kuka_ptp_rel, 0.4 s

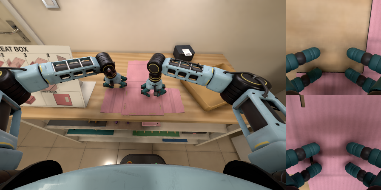R joints 78 24 -86 91 79 -89 -25, 476 -59 -3, 0 -1 -100, -2 100 -1, 35, tips 18 -26 110, 19 25 110, -19 26 110, -19 -26 111. L joints 88 41 -99 97 -106 72 -29, 544 164 0, 26 1 -96, 3 -100 0, 35, tips 19 25 110, 19 -25 110, -19 -25 110, -19 26 110. Torso joints 653. Base. Head 0 54. Camera 125 0 483, 58 0 -81, 0 -100 0

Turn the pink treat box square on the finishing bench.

R: PTP_REL {A1 0.91, A2 6.85, A3 2.51, A4 6.89, A5 2.15, A6 -1.42, A7 -0.66}
R: GRIP(36.3)
R: SET_thumb({thumb_x 1.1, thumb_y 0.8, thumb_z -1.2})
R: SET_middle({middle_x 0.0, middle_y -1.1, middle_z -0.2})
R: SET_ring({ring_x 0.0, ring_y 0.8, ring_z -1.2})
L: PTP_REL {A1 1.81, A2 3.98, A3 2.01, A4 4.07, A5 4.71, A6 2.99, A7 -1.59}
L: GRIP(35.1)
